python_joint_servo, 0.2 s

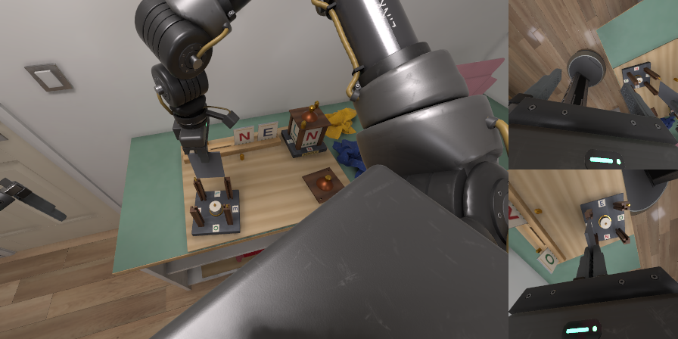R joints 124 16 -123 117 -56 20 -51, 459 -140 257, 0 0 -100, -84 54 0, 4. L joints 135 30 -106 134 -67 33 -137, 374 185 362, 0 0 -100, 46 -89 0, 110. Torso joints 812. Base. Head -36 53. Camera 109 -43 659, 48 -35 -80, -59 -81 0
right.servo_j([2.161, 0.287, -2.141, 2.043, -0.985, 0.341, -0.885])
right.gripper.move(0.004)
left.servo_j([2.356, 0.517, -1.856, 2.334, -1.173, 0.574, -2.400])
left.gripper.move(0.110)
torso.move(0.812)
base.move(0.000, 0.000, 0.000)
head.move(-0.630, 0.933)

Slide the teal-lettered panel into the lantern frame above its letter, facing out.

right.servo_j([2.125, 0.282, -2.153, 2.041, -0.979, 0.303, -0.885])
right.gripper.move(0.000)
left.servo_j([2.357, 0.517, -1.855, 2.335, -1.173, 0.574, -2.399])
